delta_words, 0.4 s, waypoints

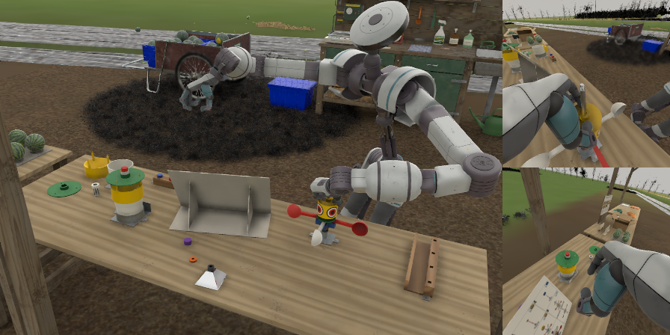R -227 631 1788, -6 93 -36, -99 0 16, 20, tips 24 30 133, 25 87 135, 8 54 93. L 318 903 1512, 31 88 36, 75 0 -66, 21, tips 25 -28 133, 25 -84 135, 9 -54 89. Base. Camera 1085, 1 45 89, 100 -1 0

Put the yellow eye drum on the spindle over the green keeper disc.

R right 0 tipaway 0 open 1t500500500i500500500m500500499 L left 10 up 5 near 11 tipaway 0 close 11t500491498i501508497m499500499 B500500500
